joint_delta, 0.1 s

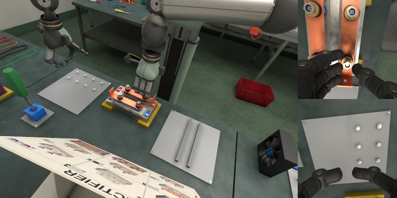R joints 116 44 -126 97 -70 15 -38, 554 -304 127, 1 0 -100, -100 1 -1, 13, tips 0 -16 129, 23 102 129, 0 14 130, -23 101 130. L joints 95 18 -97 101 -83 4 173, 483 37 102, -1 -1 -100, -100 0 1, 13, tips 0 16 145, 23 -15 147, 0 -15 146, -23 -15 147. Torso joints 726. Base. Camera 903 200 517, -66 -23 -72, -44 89 12

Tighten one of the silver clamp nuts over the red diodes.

R503500501500497502500499t500501499i500500500m500500500r500501499 L504500480503520500503501t500500500i500500500m500500500r500500500 T497 B500500500
